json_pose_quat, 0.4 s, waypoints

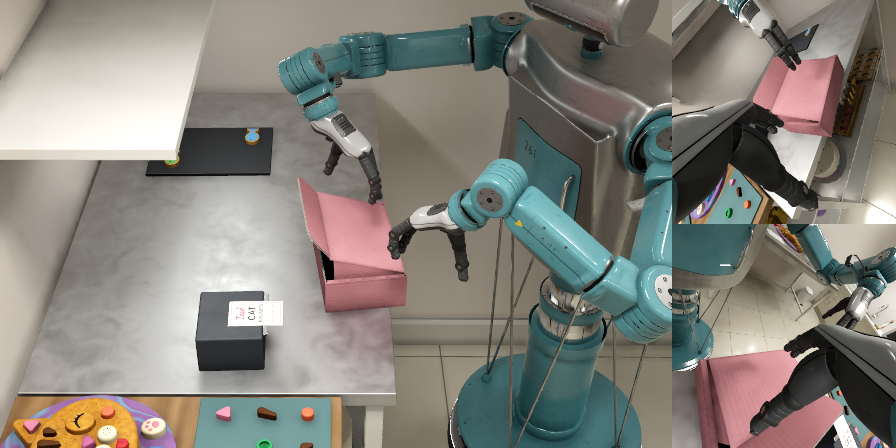R 504 -91 1051, -1 0 -100, -37 93 0, 96, tips 15 -12 123, 21 105 124, 4 106 125. L 487 166 1049, 1 0 -100, -52 85 0, 96, tips 15 12 123, 21 -106 124, 4 -106 125. Base. Camera 1133 1158 2015, -34 -72 -60, -90 43 0
{"right": {"position": [0.504, -0.091, 1.051], "rotation": [0.004, 0.187, -0.982, 0.001], "gripper": 0.096, "thumb": [0.015, -0.012, 0.123], "index": [0.021, 0.105, 0.124], "middle": [0.004, 0.106, 0.125]}, "left": {"position": [0.487, 0.166, 1.049], "rotation": [0.007, -0.269, 0.963, 0.000], "gripper": 0.096, "thumb": [0.015, 0.012, 0.123], "index": [0.021, -0.106, 0.124], "middle": [0.004, -0.106, 0.125]}, "base": [0.000, 0.000, 0.000]}

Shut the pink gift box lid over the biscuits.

{"right": {"position": [0.506, -0.047, 1.016], "rotation": [0.000, 0.189, -0.982, -0.001], "index": [0.021, 0.106, 0.124]}, "left": {"position": [0.488, 0.184, 1.048], "rotation": [-0.001, -0.257, 0.966, -0.001]}}
